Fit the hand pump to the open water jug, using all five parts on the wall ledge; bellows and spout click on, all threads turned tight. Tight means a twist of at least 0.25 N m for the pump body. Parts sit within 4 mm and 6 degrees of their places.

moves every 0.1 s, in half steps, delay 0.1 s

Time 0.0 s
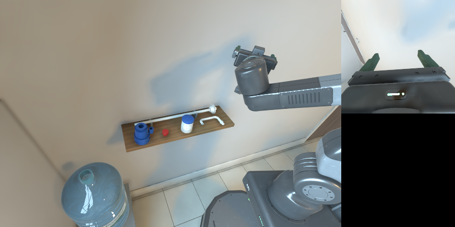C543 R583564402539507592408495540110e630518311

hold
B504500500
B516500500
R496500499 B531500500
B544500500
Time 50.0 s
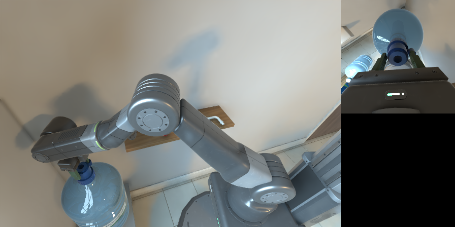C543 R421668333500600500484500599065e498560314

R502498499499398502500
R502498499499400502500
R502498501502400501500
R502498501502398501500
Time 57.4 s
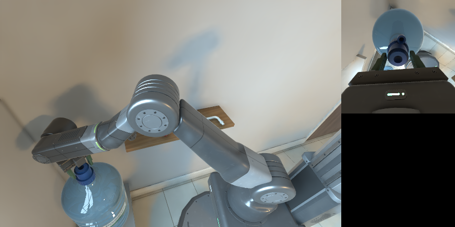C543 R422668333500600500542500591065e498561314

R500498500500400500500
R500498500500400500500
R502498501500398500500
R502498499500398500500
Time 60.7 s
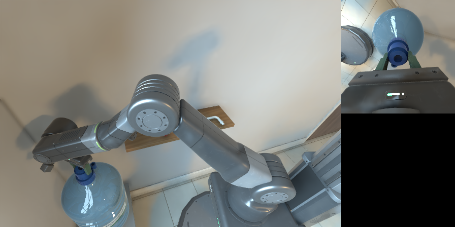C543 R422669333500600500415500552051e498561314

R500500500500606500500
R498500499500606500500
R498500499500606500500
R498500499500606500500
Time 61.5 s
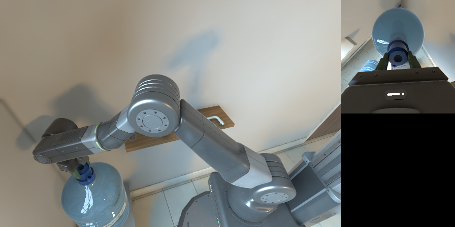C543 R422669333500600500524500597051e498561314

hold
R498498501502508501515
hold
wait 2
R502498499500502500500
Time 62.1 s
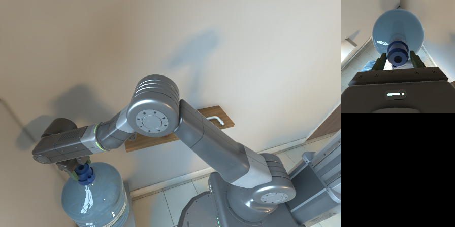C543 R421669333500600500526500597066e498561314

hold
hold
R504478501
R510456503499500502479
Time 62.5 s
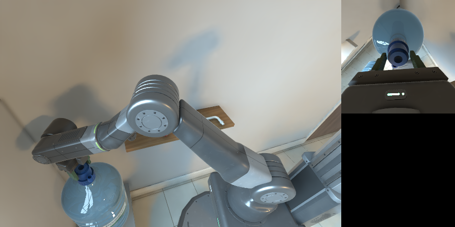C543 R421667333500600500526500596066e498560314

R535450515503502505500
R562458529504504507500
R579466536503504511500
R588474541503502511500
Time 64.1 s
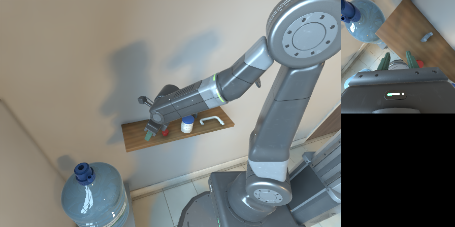C543 R490644366468594513537500593045e557522321

R579480536503504509500
R566486530504504507500
R543502525503504505500
R518518518501502502500
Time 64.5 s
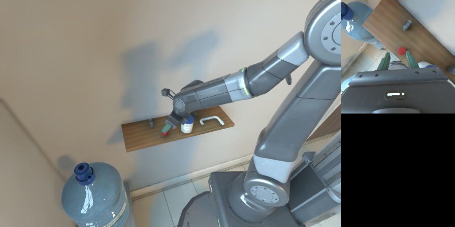C543 R506640373462591516539500592045e571519318

R503516509
R499508502
R500502500502500501500
hold
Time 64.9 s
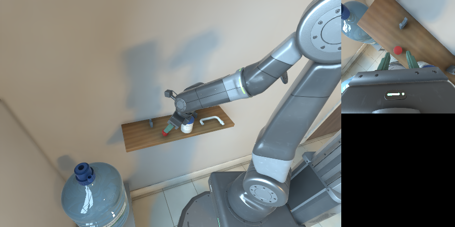C543 R507643375461591517540500592045e569519320

hold
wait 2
R499500498
hold
hold
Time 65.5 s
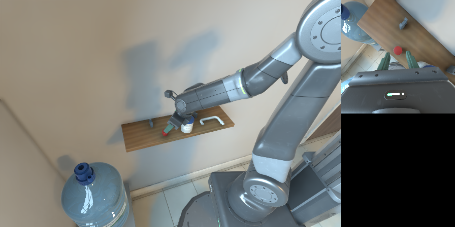C543 R506643375461591517540500592045e569519320

hold
R496512501
R489524503
R486530504
R486530504
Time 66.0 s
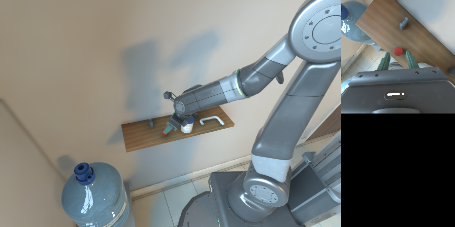C543 R505646376461591517540500592045e566520322

R489526503
R493520502
R498510501
hold
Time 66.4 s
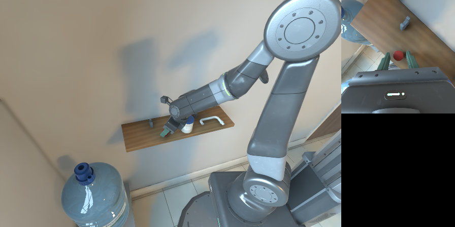C543 R503652377461591517540500592045e558522327

R501498498
R501498498500500500460
R501500498500500500460
R501500498500500500460
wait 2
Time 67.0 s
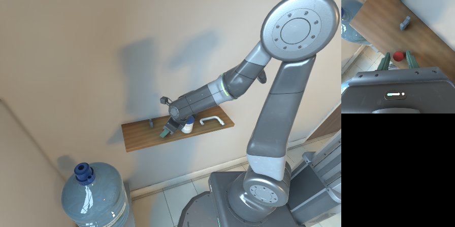C543 R503653377461591517540500592029e558522327

R501498498500500500471
hold
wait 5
R495480496500498500500
R484466491
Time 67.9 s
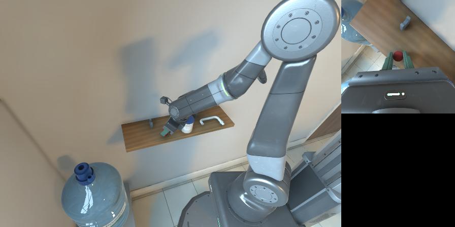C543 R502652376461591517540500592028e560522326

R459472475500496500500
R431488460500492500500
R414496451498490499500
R411498450498490501500
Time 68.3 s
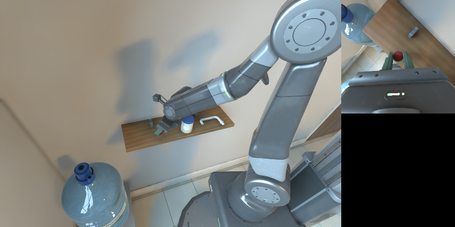C543 R491647370461591515535500594028e556522323

R411500450499490502500
R409502450500490500500
R408502451500490500500
R410502452499490502500
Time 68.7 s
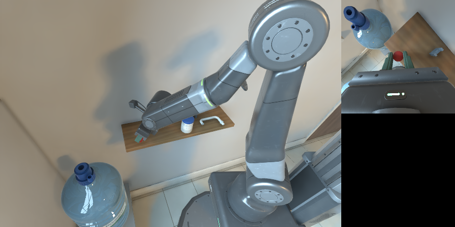C543 R473647361461591512529500596028e548524321

R410502452499492502500
R410504452499492502500
R410504452499492502500
R412504453500492500500
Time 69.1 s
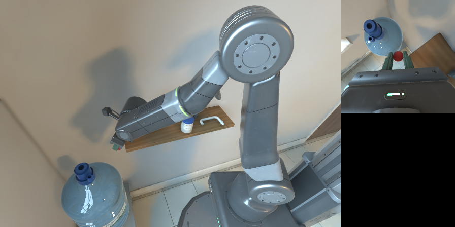C543 R452648350460591509523500597028e536529318

R412506453500492500500
R414506453499492502500
R421506457501492502500
R432506463501494502500
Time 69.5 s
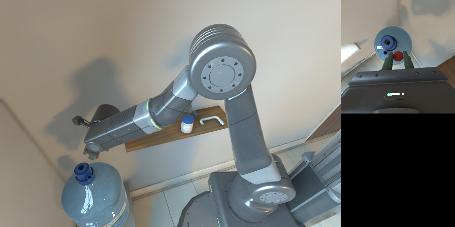C543 R432650339459591507517500599028e524536314

R454514474499496502500
R474518484
R488512492500498500500
R497506497
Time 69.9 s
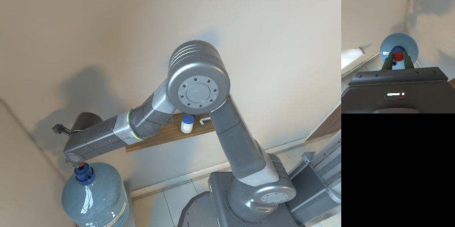C543 R421654333458591506514500599028e515543312

hold
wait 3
R502498501
R504498501
hold
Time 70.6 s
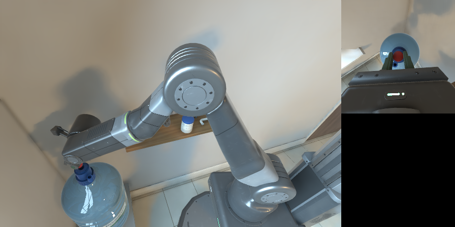C543 R420654333459591506513500599028e515543312

hold
R502498501
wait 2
R502506499
R502516499
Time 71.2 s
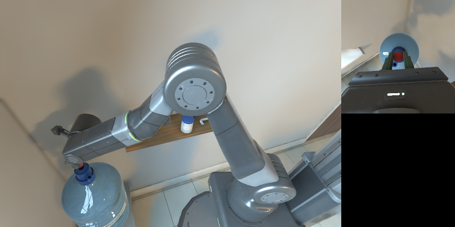C543 R421655333459591506513500599028e515543312

R502522499
R502522501
R502520501
R502518501
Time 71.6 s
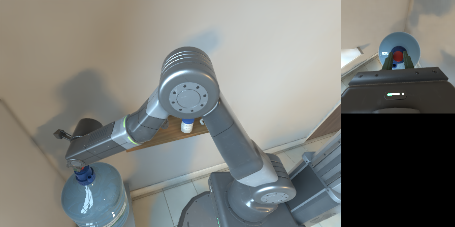C543 R421660333459591506513500599028e512545312

hold
R501500498
hold
hold
R502500501500500500519
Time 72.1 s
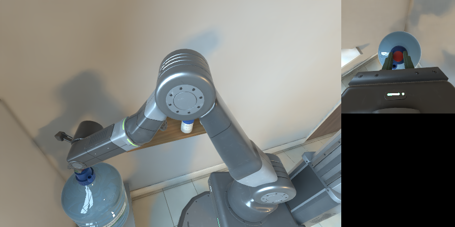C543 R421661333459591506513500599028e511546312

hold
hold
hold
hold
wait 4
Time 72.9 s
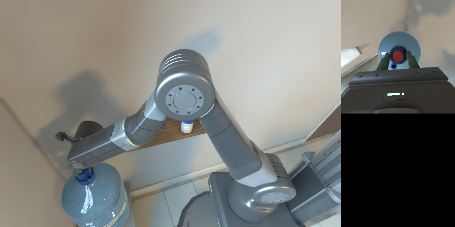C543 R421662333459591506513500599047e511546312

hold
R509478498
R521458500499502502531
R548456514499506502500
R572466530500512500500
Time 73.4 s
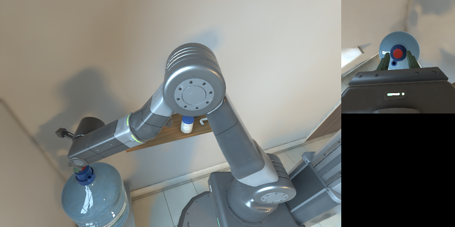C543 R424656333458591506514500599047e515543312

R585472538500514500500
R590476540501516498500
R594478541501516498500
R592478540500516500500
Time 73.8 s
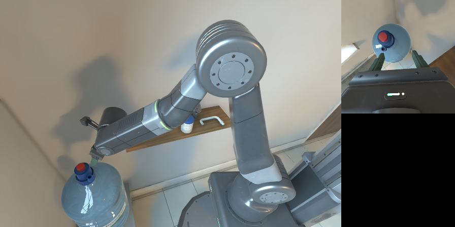C543 R445650343460591511527500596078e531531315

R592478542500516500500
R592478540500516500500
R592478540501516498500
R592478540501516498500
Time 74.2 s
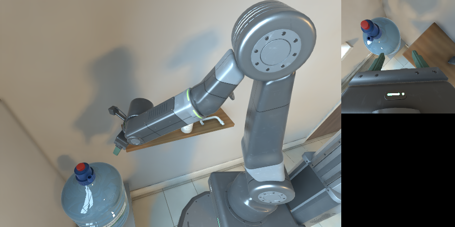C543 R466645353461591516538500592078e546525317

R592478540500518500500
R592478542500518500500
R592478542501516498500
R592478540501516498500
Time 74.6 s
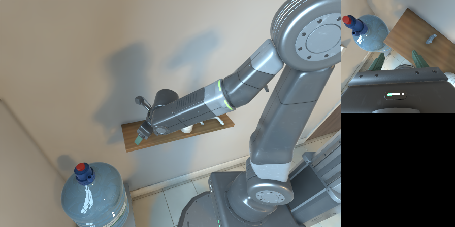C543 R486640362464591521550501587078e562520317

R592478540501516498500
R592478540500516500500
R592478540502516501500
R592478542502516499500
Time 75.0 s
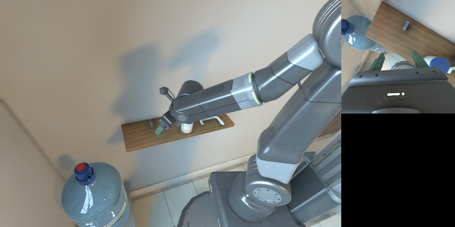C543 R507635371466591525560501580078e577518314

R592480542501518498500
R588480539501518498500
R581482537501514498500
R569486533501512498500
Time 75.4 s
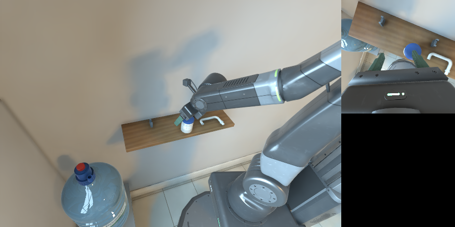C543 R526631380469591529570501572078e587518308

R544502528501510498500
R518516522
R504516514
R501508504
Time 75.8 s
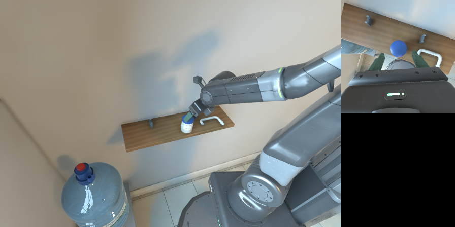C543 R532633385471591530573500569078e586518309

R500502500
hold
hold
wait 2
R496500499
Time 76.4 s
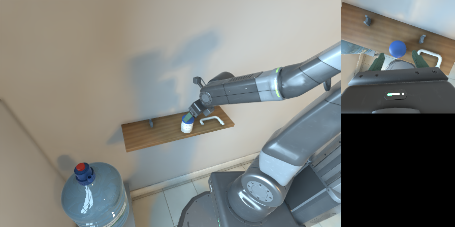C543 R532633385472591530573500569078e585518309

hold
hold
hold
R494516505
R489534509
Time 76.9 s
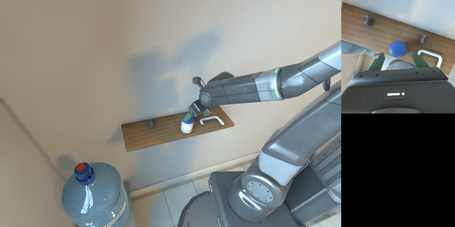C543 R532634385471591530573500569078e584518311

R486544512
R486544512
R488536511
R491526508
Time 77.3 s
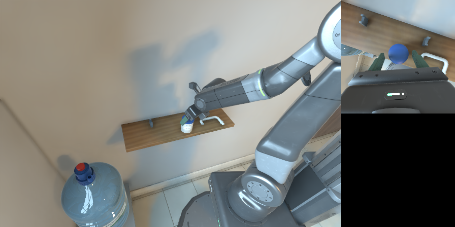C543 R529643388472591530573500569078e574518320

R497514503
R500504500
hold
R500500500500500500460
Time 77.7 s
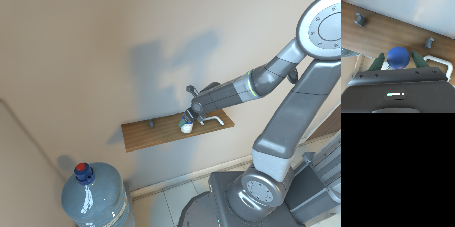C543 R528646389472591530573500569078e572519322

R500500500500500500460
R501498498500500500460
hold
hold
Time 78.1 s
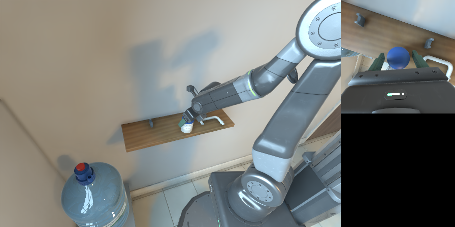C543 R528646389472591530573500569058e572519322

R499500498500500500460
R498500499500500500490
R500500500500500500490
R501500498500500500490
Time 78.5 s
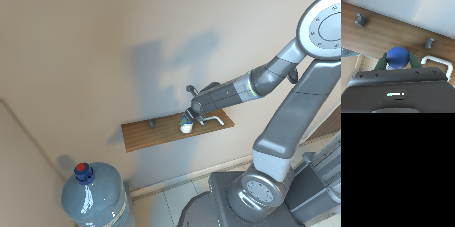C543 R528646389472591530573500569056e572519322

R501500498
hold
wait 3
R493482496500498500500
R482464490500496500500
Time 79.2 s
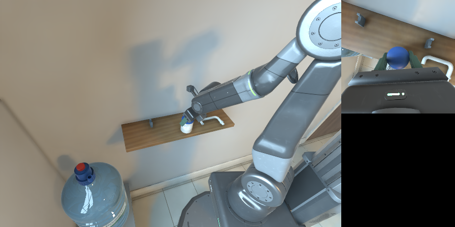C543 R528646389471591530573500569056e572519322

R454470474500492500500
R425486459500486500500
R408496451500482500500
R404498452499480502500
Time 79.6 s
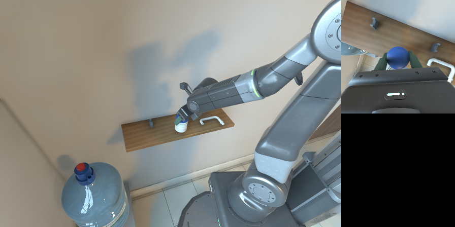C543 R515640383470591528567499574056e572519319

R402496452499482502500
R402498450499482502500
R402498450499482502500
R402500450500482500500
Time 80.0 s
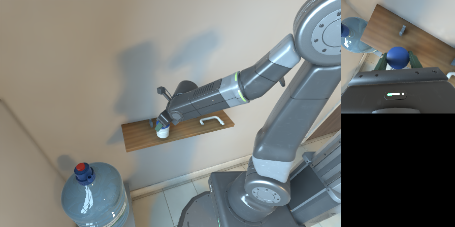C543 R497640373466591524557500582056e566519319

R402500450500482500500
R402500450499482502500
R404500450499482502500
R406502453500484500500
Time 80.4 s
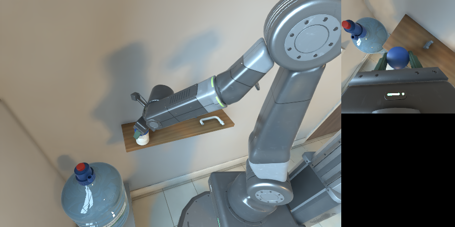C543 R475640362463591519546499589056e554522319

R404502452500484500500
R404502450498482501500
R407502449498482501500
R409502450499484502500
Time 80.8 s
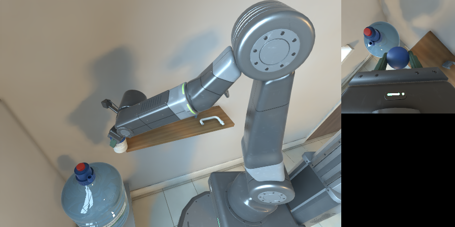C543 R451641350461591513532500595056e538528316

R408502451502484501500
R408502451500484500500
R416504454499484502500
R431504460499486502500
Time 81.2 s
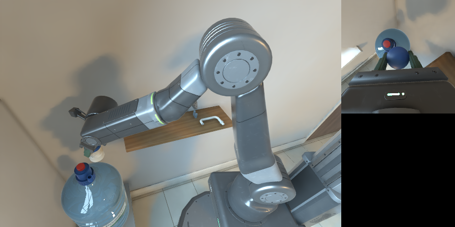C543 R430642339460591509521500598056e525536313

R452510473499490502500
R470518483499494502500
R486514492
R497504497
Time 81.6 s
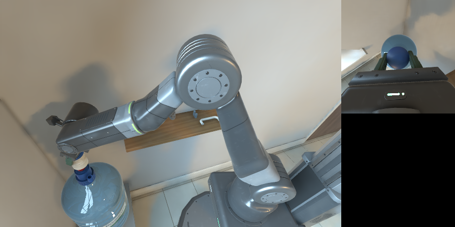C543 R420645334459591506514500599056e519540312

hold
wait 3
R504498501
R506498502
hold
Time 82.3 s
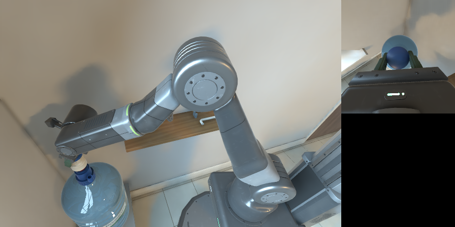C543 R420646333459591506514500599056e518540312

hold
hold
R502514499
R502528499
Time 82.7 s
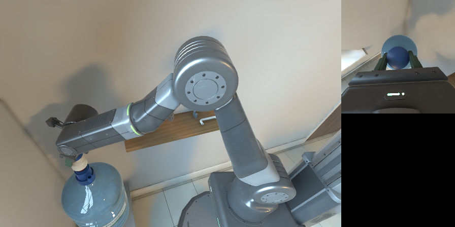C543 R420647333459591506514500599056e518540312

R501528498
R502518499
R502508499
R502502501
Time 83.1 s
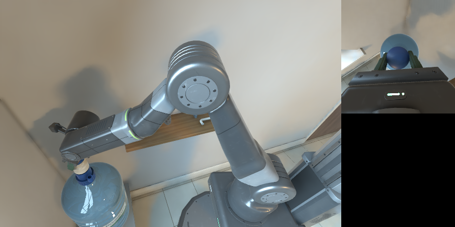C543 R420652333459591506514500599056e516542312

hold
hold
R501500498
R501504498
R500510500
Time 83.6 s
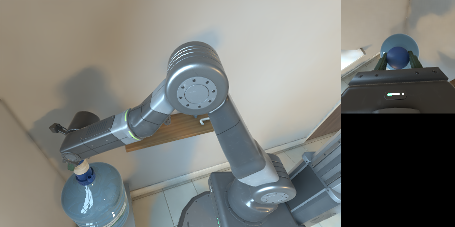C543 R420652333459591506514500599056e515542312

R500516500
R499524502501500498500
R498530501
R498532501
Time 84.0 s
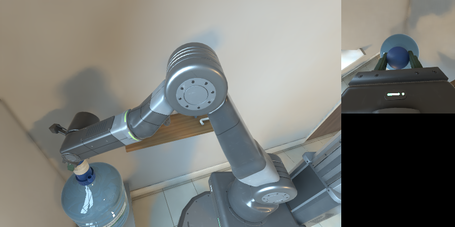C543 R420653333459591506514500599056e514543312

R498530501
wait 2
R500520500
R502512501
R504502501501500498500
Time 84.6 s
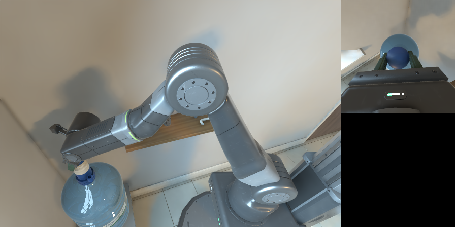C543 R420653333458591506514500599056e515543312

R504496499
R504494499
hold
hold
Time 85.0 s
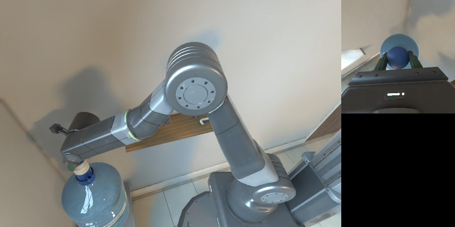C543 R420653333459591506514500599056e515542312

R504494499500500500520
hold
hold
hold
hold
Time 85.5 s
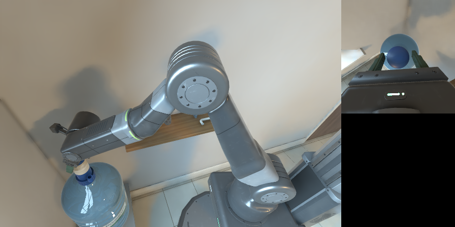C543 R420652333458591506514500599076e516542312

hold
hold
hold
R511476499
R521454500500502500460
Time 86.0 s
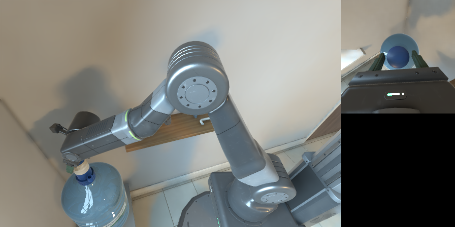C543 R420652333459591506514500599076e517541312

R538442505502508501460
R552444516504516499460
R559458526504526499460
R562478536506532502478
